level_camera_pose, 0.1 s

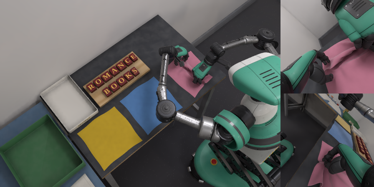R 283 1505 801, 0 100 -1, -77 -1 -64, 0, tips 13 42 121, 25 50 126, 5 54 122, -10 43 56, -22 42 51. L 181 1495 929, 1 100 0, -78 1 -63, 39, tips 14 -20 124, 24 -73 126, 6 -74 126, -10 -40 66, -21 -39 60. Base. Camera 1520, -3 90 44, 100 4 0
R571876450500600499423499436000t500500500i500500500m500500500r500500500l500500500 L545874482501600500422501437039t500500500i500500500m500500500r500500500l500500500 B500500500

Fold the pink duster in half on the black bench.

R571877450500600499423500436000t505525487i493480490m500491496l501500500 L545875482501600500422501437038t501499501
